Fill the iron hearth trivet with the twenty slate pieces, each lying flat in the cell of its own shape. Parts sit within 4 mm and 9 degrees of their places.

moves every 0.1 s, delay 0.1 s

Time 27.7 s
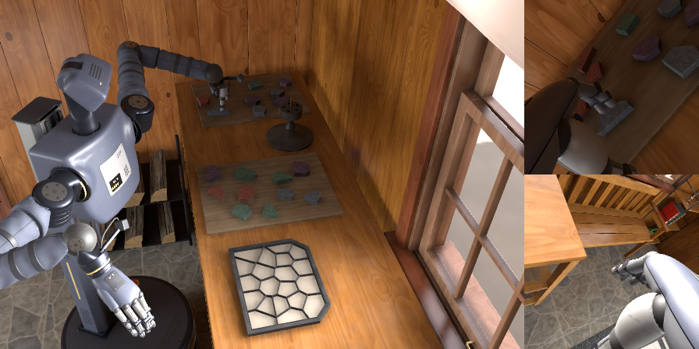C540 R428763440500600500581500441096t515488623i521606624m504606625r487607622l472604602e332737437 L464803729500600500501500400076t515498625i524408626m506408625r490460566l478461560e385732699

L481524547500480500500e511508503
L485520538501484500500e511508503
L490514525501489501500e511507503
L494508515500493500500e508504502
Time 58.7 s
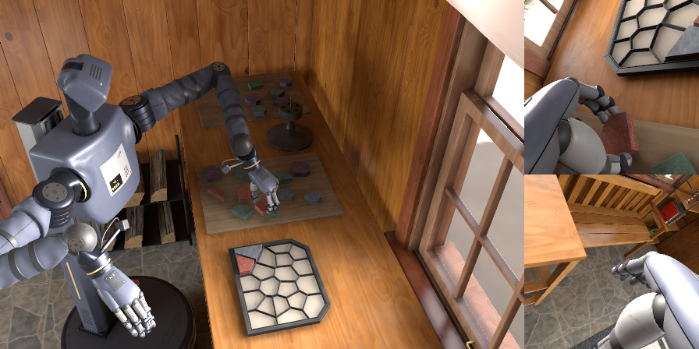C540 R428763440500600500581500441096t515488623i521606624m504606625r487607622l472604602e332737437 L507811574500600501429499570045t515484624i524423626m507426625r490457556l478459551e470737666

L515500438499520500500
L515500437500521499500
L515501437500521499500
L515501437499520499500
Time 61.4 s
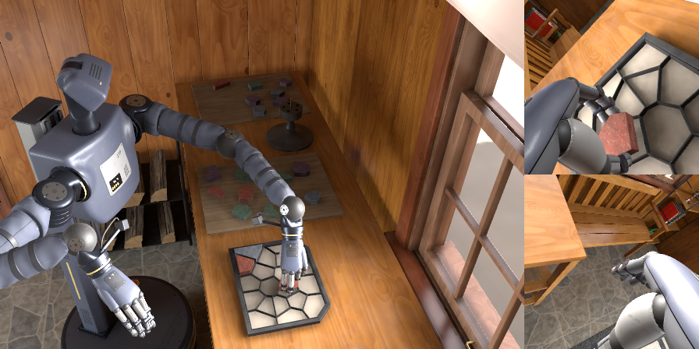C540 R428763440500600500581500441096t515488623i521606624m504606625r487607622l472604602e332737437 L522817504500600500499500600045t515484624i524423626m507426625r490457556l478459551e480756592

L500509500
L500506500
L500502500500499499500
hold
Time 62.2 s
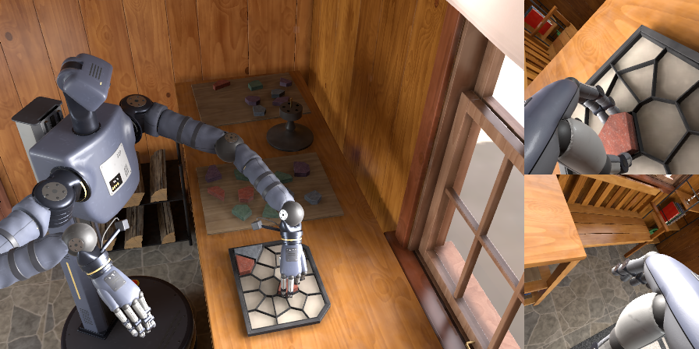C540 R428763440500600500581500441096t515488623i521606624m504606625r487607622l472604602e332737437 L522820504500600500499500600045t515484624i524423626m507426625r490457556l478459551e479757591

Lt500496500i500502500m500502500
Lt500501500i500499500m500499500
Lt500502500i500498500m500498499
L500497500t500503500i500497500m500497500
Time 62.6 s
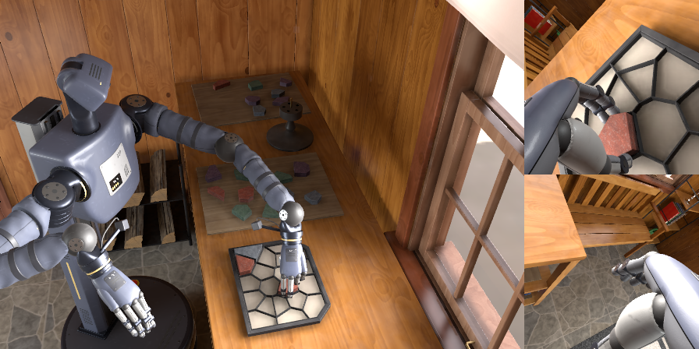C540 R428763440500600500581500441096t515488623i521606624m504606625r487607622l472604602e332737437 L522821504500600500499500600049t514487625i524421626m507424626r490457556l478459551e479757591

L500495500t500504500i500496500m500496500
L500490501t500510500i500489500m500487500r500502504l500500503
L499485502t500511500i500488500m500485500l500501503
L498481508500498500500r500502507l501502506
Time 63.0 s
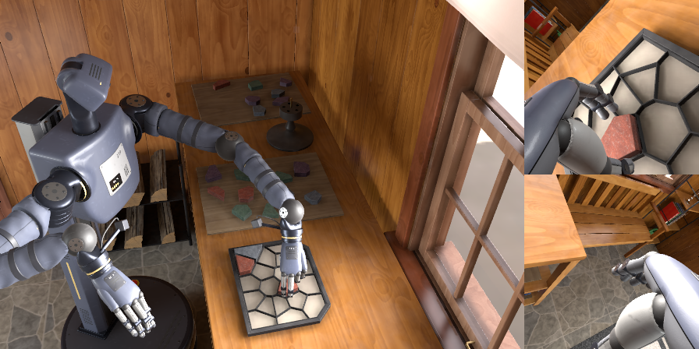C540 R428763440500600500581500441096t515488623i521606624m504606625r487607622l472604602e332737437 L522816504500600500499500600070t514496625i524411626m507412626r490459559l478459553e480755593

L496482517500495500500
L492487533500491500500t501501500r500500504l500500503e513478548
L487494547500489500500r500500502l500500502e511474560
L484498556500486500500r500500502
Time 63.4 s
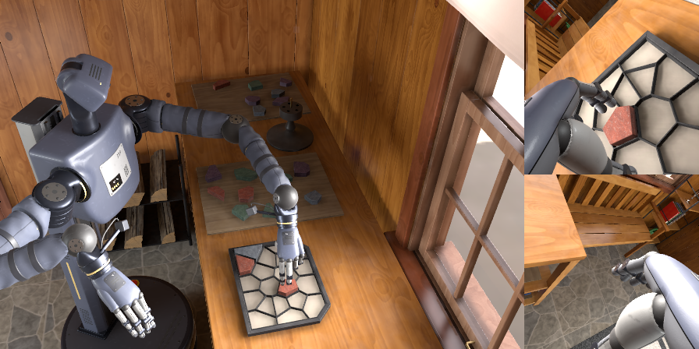C540 R428763440500600500581500441096t515488623i521606624m504606625r487607622l472604602e332737437 L519811518501600500487500599077t515499625i524408626m507407626r490459564l478460558e485746612

L481498560500485501500
L480498561500485501500l500500501
L481498561500484501500
L482499561500484501500e483486556
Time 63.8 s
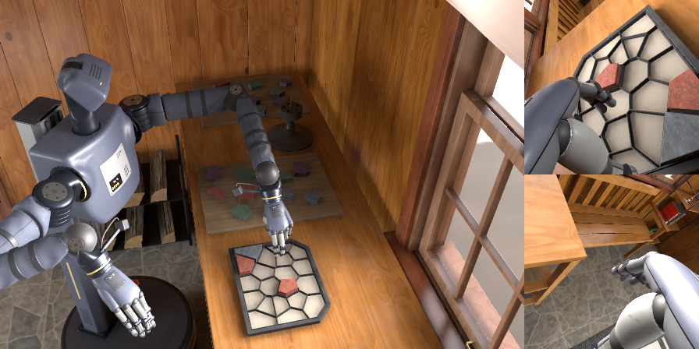C540 R428763440500600500581500441096t515488623i521606624m504606625r487607622l472604602e332737437 L512810544501600500464501593077t515499625i524408626m507407626r490460566l478461560e482736640

L483499562500484501500e478491556
L484499562501484501500
L485500562501484501500
L486500562501484501500
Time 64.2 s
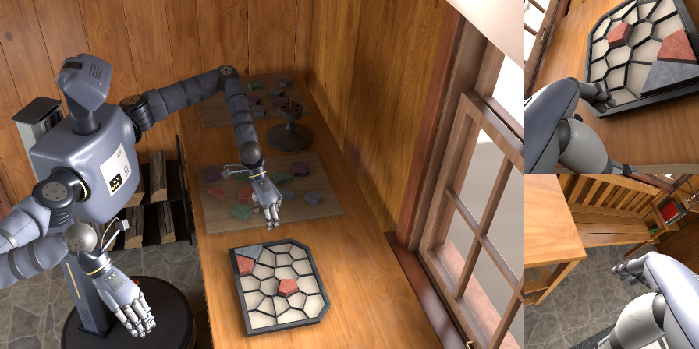C540 R428763440500600500581500441096t515488623i521606624m504606625r487607622l472604602e332737437 L505809571501600499442501582077t515499625i524408626m507407626r490460566l478461560e471735665

L487500562501484501500
L487500563501484500500
L488500563501485500500
L489500563501485501500
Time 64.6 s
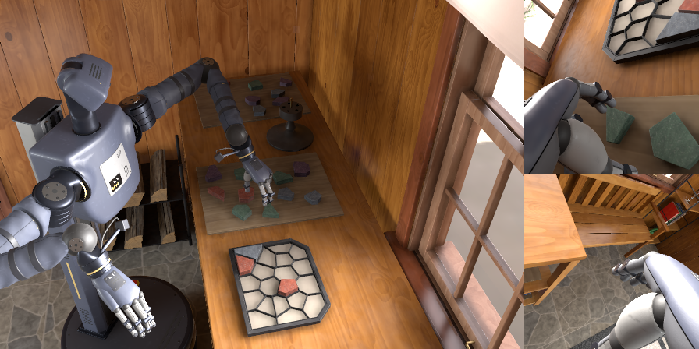C540 R428763440500600500581500441096t515488623i521606624m504606625r487607622l472604602e332737437 L499809599501600499425501566077t515499625i524408626m507407626r490460566l478461560e449741687

L490500563501484501500
L491500563501484501500
L492500563501484500500e438520519
L493500562500484500500e439523513
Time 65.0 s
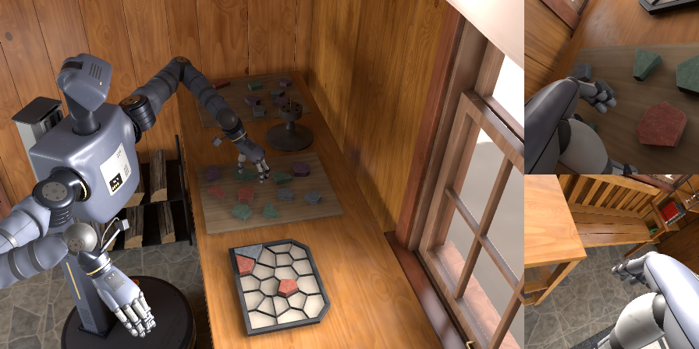C540 R428763440500600500581500441096t515488623i521606624m504606625r487607622l472604602e332737437 L495809626500600500411500546077t515499625i524408626m507407626r490460566l478461560e422748699

L494501562500484500500
L495501563501484501500
L495501563501484501500e457509500
L496500563500484500500e464509497
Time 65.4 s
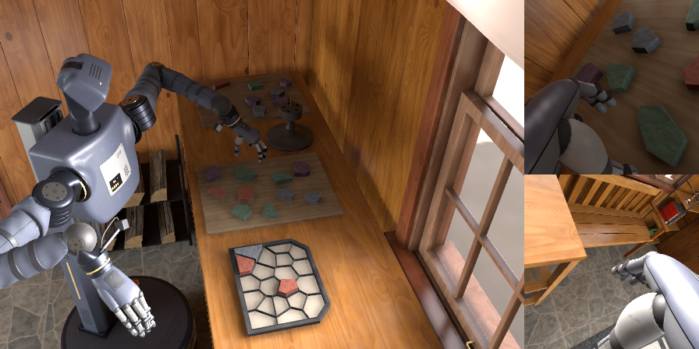C540 R428763440500600500581500441096t515488623i521606624m504606625r487607622l472604602e332737437 L493809654500600500403500523077t515499625i524408626m507407626r490460566l478461560e400755701

L497501563500484500500e470506497
L498501564501484500500e477503497
L499501564501484500500e483503497
L500501563500485500500e489502498
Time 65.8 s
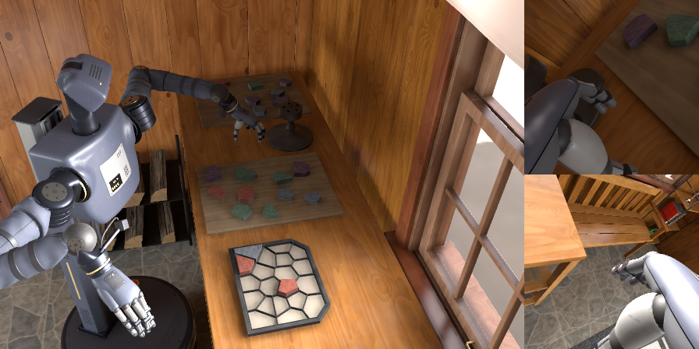C540 R428763440500600500581500441096t515488623i521606624m504606625r487607622l472604602e332737437 L492810682500600500400500499077t515499625i524408626m507407626r490460566l478461560e389757699

L501501563500485500500e495501499
L501501563501484500500e501501500
L502501563501484500500e505500501
L503501563501484500500e509502501
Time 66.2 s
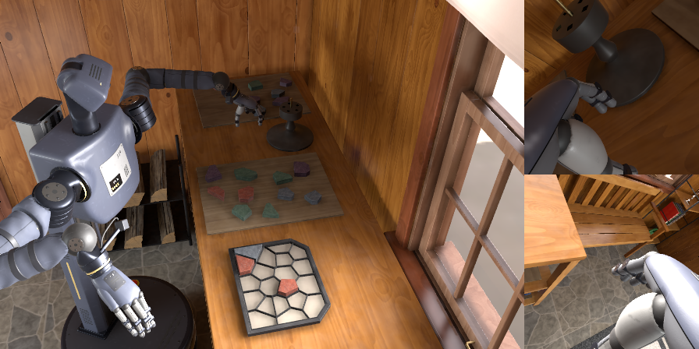C540 R428763440500600500581500441096t515488623i521606624m504606625r487607622l472604602e332738437 L492810709500600499403500475077t515499625i524408626m507407626r490460566l478461560e389757699

L503502564501484500500e514500502
L503503564501484500500e519497503
L504502563501484500500e524497503
L505502563501484500500e531496503
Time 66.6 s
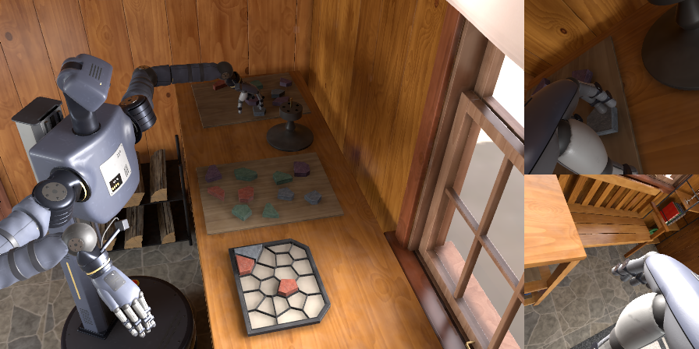C540 R428763440500600500581500441096t515488623i521606624m504606625r487607622l472604602e332737437 L494811737500600499412500453077t515499625i524408626m507407626r490460566l478461560e397757700

L506502563501484500500e537494502
L505503555501486500500e537494500
L505503545501489500500
L503502531501492500500
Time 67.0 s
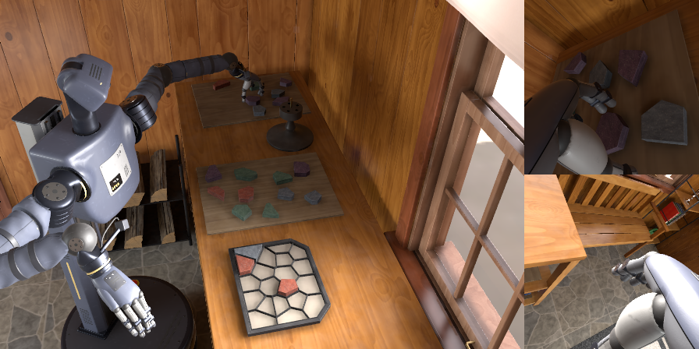C540 R428763440500600500581500441096t515488623i521606624m504606625r487607622l472604602e332737437 L496813761500600499423499436077t515499625i524408626m507407626r490460566l478461560e413754700

L503500519502495500500
L502500509
L501500503
hold
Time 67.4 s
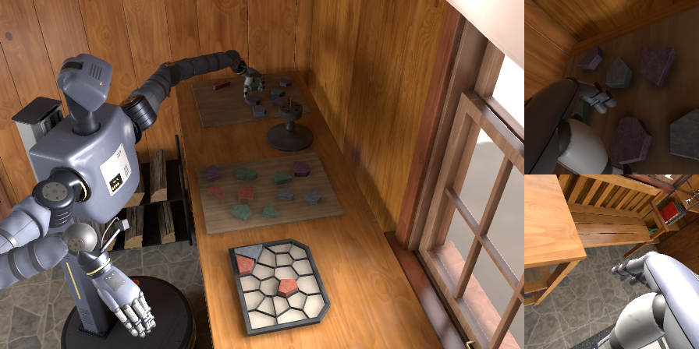C540 R428763440500600500581500441096t515488623i521606624m504606625r487607622l472604602e332737437 L496813767500600500426500432077t515499625i524407626m507407626r490460566l478461560e418753699

L500500500
L500500500t500498500i500501500m500503500
L500506500t500497500i500503500m500505500
L500512500500499499500t500497500
L500515500t500497500i500503500m500505500
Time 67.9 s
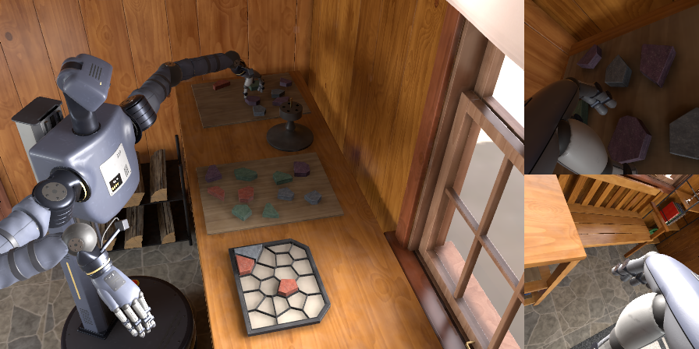C540 R428763440500600500581500441096t515488623i521606624m504606625r487607622l472604602e332737437 L496815767500600500427500432071t515497625i524410626m507411626r490460566l478461560e419753699

L500516500t500497500i500503500m500505500
L501513500t500497500i500503500m500505500
L501508500t499497500i500503500m500505500
L500504500t499497500i500503500m500505500
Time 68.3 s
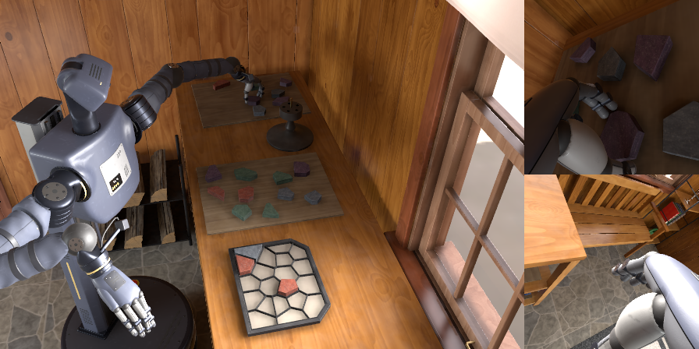C540 R428763440500600500581500441096t515488623i521606624m504606625r487607622l472604602e332737437 L496821767501600500427501432063t515493625i524413626m507417626r490460566l478461560e421754699

Lt500497500i500504500m500506500
Lt500497500m500506500
Lt500497500i500504500m500506500
Lt500501500i500504500m500500499
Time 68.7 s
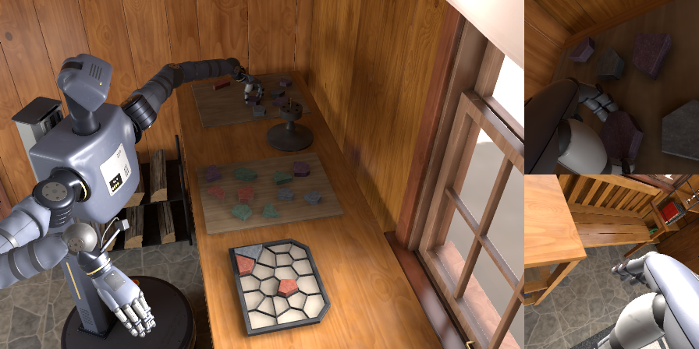C540 R428763440500600500581500441096t515488623i521606624m504606625r487607622l472604602e332737437 L496821767501600500427501432056t515492625i524418626m506423626r490460566l478461560e421754699

Li500504500
Lt500495500i499500500m500503499
Lt501489499i499502499m500507499r500500498l501500498
Lt501485499i499504499m500508499r500500497
Li500506499l501500497
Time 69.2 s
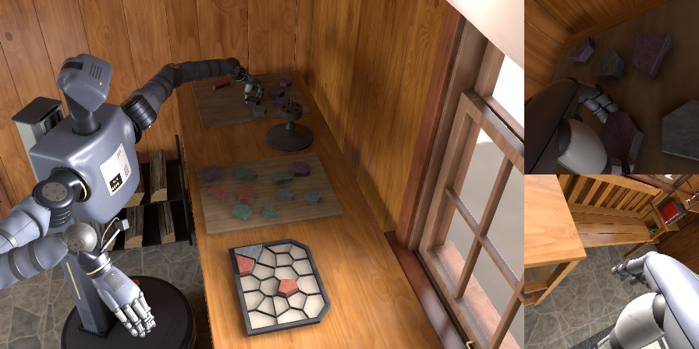C540 R428763440500600500581500441096t515488623i521606624m504606625r487607622l472604602e332737437 L496822767501600500427501432054t515490624i524419625m506424625r490460563l479461558e421754699

Lt500486499i500507500m500508499r500500497
L500500499r500500497l500500498
Lm500508498l500500498
Lr500500497l500500498
hold
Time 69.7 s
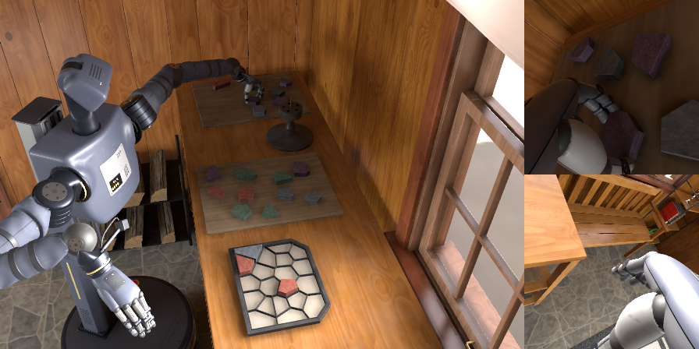C540 R428763440500600500581500441096t515488623i521606624m504606625r487607622l472604602e332737437 L496822767501600500427501432053t515490624i524419626m506425625r491460559l479461554e420754699

Lr500499497l500499498
L500496500
L500488500
L500481496499501501500r499499499l500499498
L499477488499502501500
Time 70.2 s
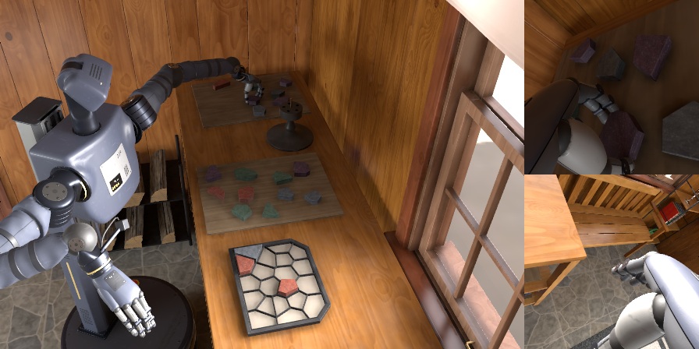C540 R429763440500600500581500441096t515488623i521606624m504606625r487607622l472604602e332737437 L496819767500600500427500432053t515490625i524419626m506425625r491459557l479459553e419753699

L497480476500505500500
L494488460500508500500r500499499
L493494447500510500500e457507501
L493496440500511499500e460508499
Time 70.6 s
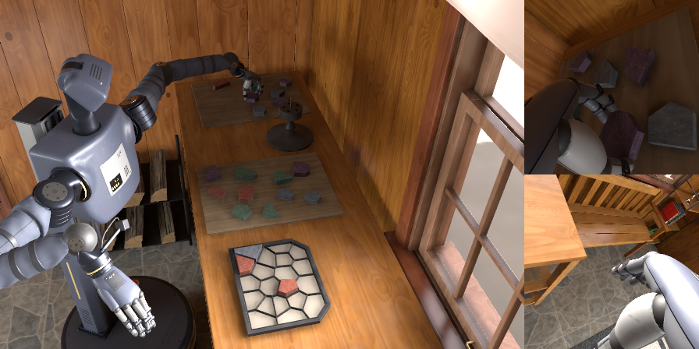C540 R428763440500600500581500441096t515488623i521606624m504606625r487607622l472604602e332737437 L495812753500600500421500439053t515490625i524419626m506425625r490458556l478459551e403755701

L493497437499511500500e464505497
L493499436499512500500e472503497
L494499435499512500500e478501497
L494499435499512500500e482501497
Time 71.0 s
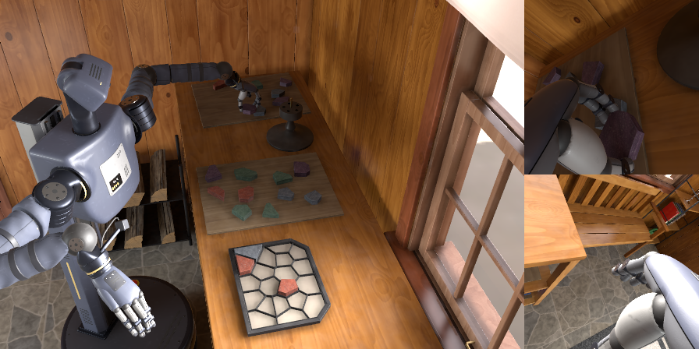C540 R428763440500600500581500441096t515488623i521606624m504606625r487607622l472604602e332737437 L491811727500600501412501453053t515490625i524419626m506425625r490458556l478459551e390756699

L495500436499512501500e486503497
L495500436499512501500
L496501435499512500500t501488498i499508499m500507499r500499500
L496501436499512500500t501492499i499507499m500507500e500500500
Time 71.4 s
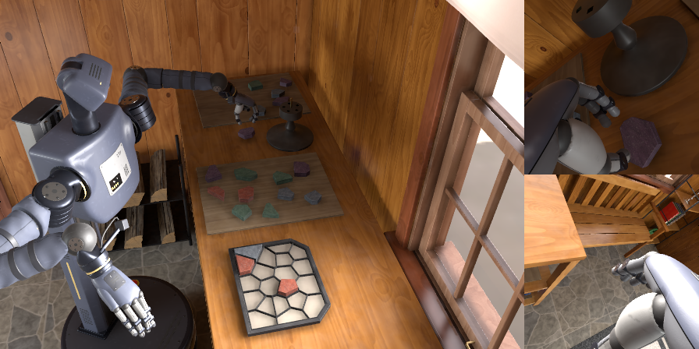C540 R428763440500600500581500441096t515488623i521606624m504606625r487607622l472604602e332737437 L489810702500600501406501467035t515478624i524425625m506432624r490458556l478459551e386756699

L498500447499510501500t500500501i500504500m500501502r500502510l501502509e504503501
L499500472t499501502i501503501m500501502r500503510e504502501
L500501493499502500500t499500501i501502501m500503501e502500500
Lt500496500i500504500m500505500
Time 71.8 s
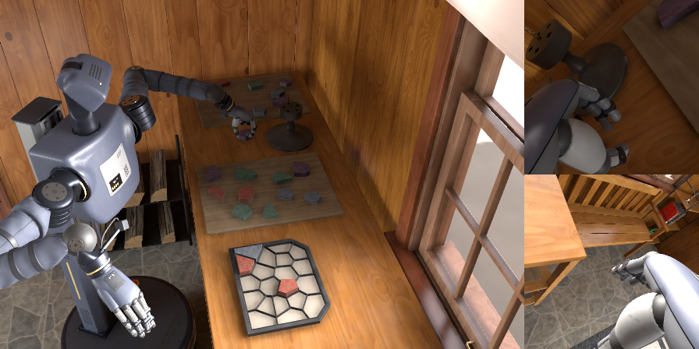C540 R428763440500600500581500441096t515488623i521606624m504606625r487607622l472604602e332737437 L488810681500600501402500480026t515475624i524431625m506436625r490460564l479461558e387756699

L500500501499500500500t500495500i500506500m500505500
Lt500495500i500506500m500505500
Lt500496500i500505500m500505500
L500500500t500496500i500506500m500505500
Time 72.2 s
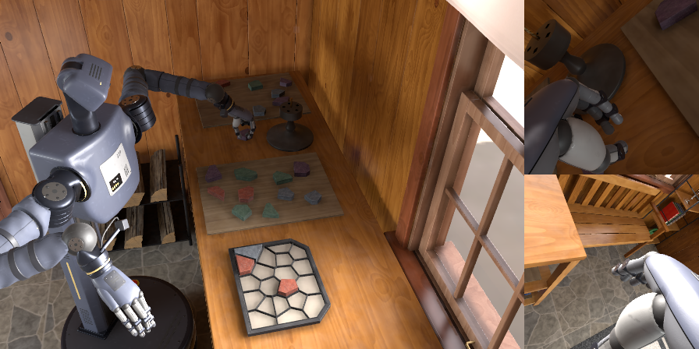C540 R428763440500600500581500441096t515488623i521606624m504606625r487607622l472604602e332737437 L488810681500600500402500480013t515469624i524438626m506443625r490460566l479461560e386756699

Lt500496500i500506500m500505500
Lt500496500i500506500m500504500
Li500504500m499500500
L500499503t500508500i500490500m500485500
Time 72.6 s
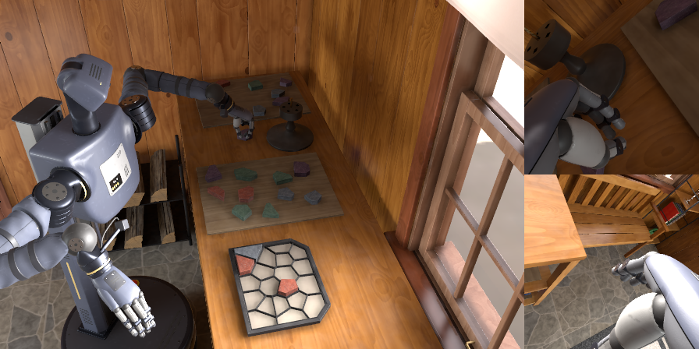C540 R428763440500600500581500441096t515488623i521606624m504606625r487607622l472604602e332737437 L488810681500600500402500480002t515464624i524445626m506449625r490460566l479461560e386756699

L500497509t499517500i500483500m500481500
L501494520t500524500i500479500m500473500
L501491532t500524500i499478500m500474500
L501489541i500482500m500482500e496500499
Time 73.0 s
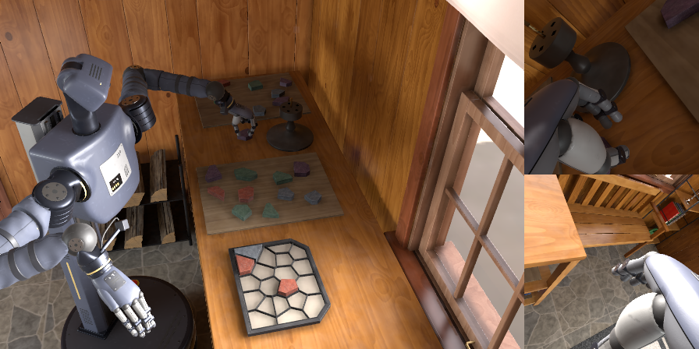C540 R428763440500600500581500441096t515488623i521606624m504606625r487607622l472604602e332737437 L488808687500600500402500480044t515484625i524426626m506423626r490460566l479461560e385755699

L501488545i500489499e498502499
L502489542
L502490536
L501492526
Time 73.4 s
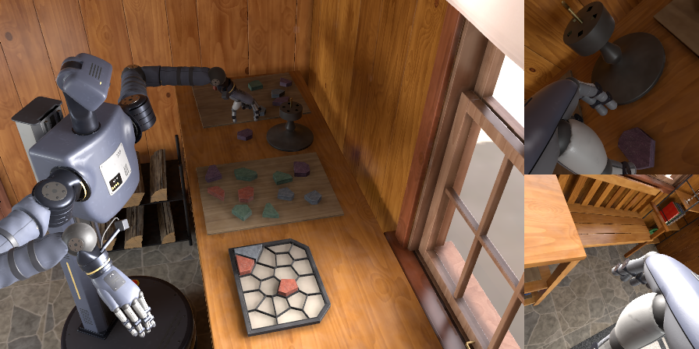C540 R428763440500600500581500441096t515488623i521606624m504606625r487607622l472604602e332737437 L489803706500600499402500480070t515496625i524411625m506411626r490460566l479461560e385755699

L500495516
L500498508
L500500503
L500500501
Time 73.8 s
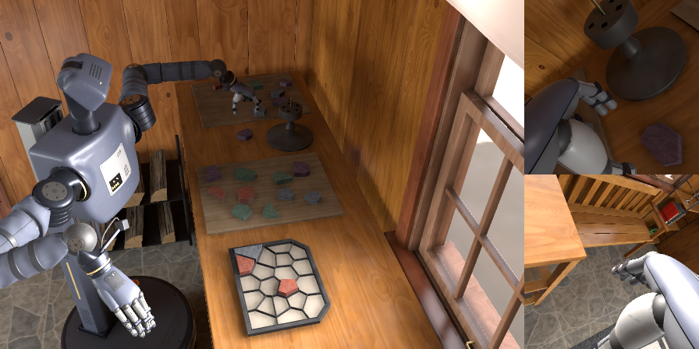C540 R428763440500600500581500441096t515488623i521606624m504606625r487607622l472604602e332737437 L489802712500600500402500480070t515496625i524411625m506411626r490460566l479461560e386754699

hold
Li500499500
L500501499500498500500t500503500i500496500m500497500
L500502498500494500500
L500505497500486500500e500501500
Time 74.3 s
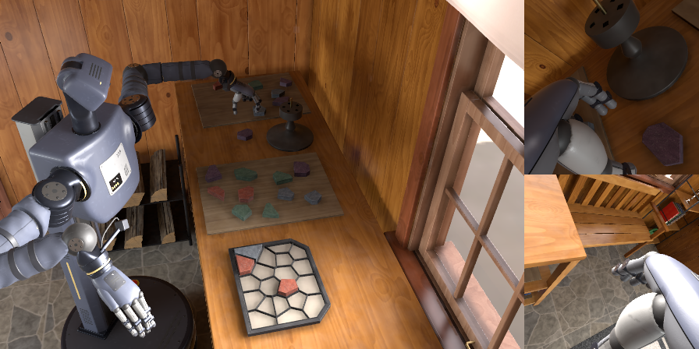C540 R428763440500600500581500441096t515488623i521606624m504606625r487607622l472604602e332737437 L489802712500600500402500478074t515497625i524408625m506409626r490460566l479461560e386754699

L499508495500478500500e501502500
L499510494500472500500e505501501
L500511493500469500500e511501502
L500511493500468500500e516503502
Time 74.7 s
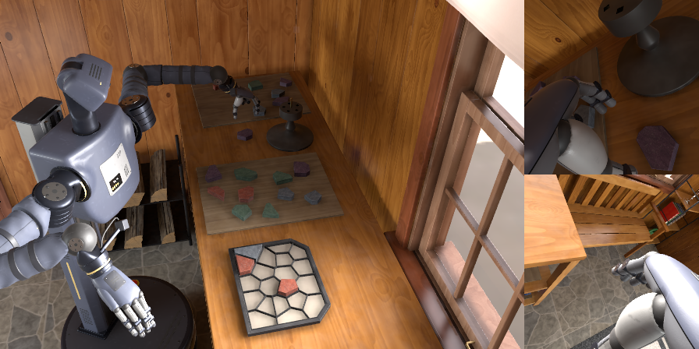C540 R428763440500600500581500441096t515488623i521606624m504606625r487607622l472604602e332737437 L489805710500600500413500451076t515499625i524407625m506408626r490460566l479461560e387755699

L501512493500468500500
L500513494500468500500
L500513493500468500500
L500511494500471500500
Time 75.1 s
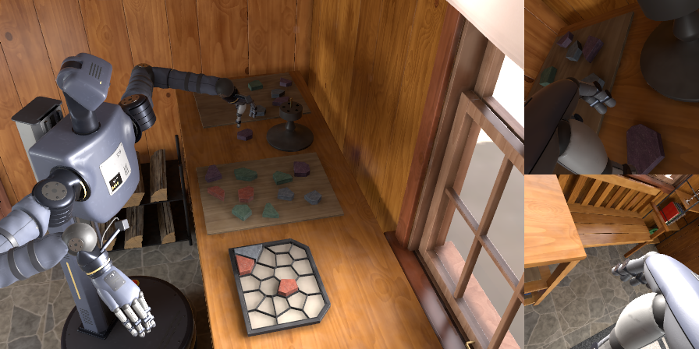C540 R428763440500600500581500441096t515488623i521606624m504606625r487607622l472604602e332736437 L489811707500600500450500413076t515499625i524407625m506408626r490460566l479461560e398754701

L500510495500476500500e525498501
L500507496500482501500e521500500
L500504498500488501500
L500502499500494500500
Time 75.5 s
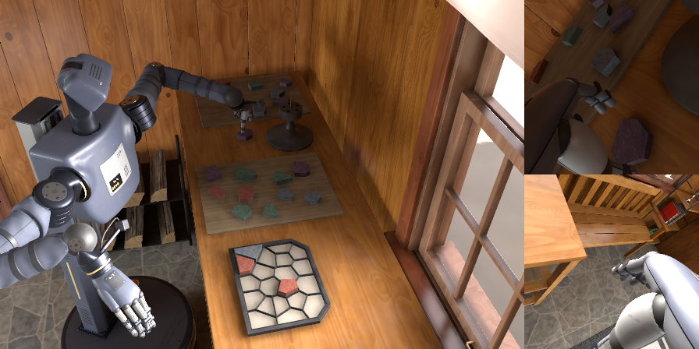C540 R428763440500600500581500441096t515488623i521606624m504606625r487607622l472604602e332737437 L489815705500600500481500402076t515499625i524407625m506408626r490460566l479461560e407754701

hold
hold
L500502500500500500500i500502500m500501500
L500508500500499500500t500496500i500506500m500505500
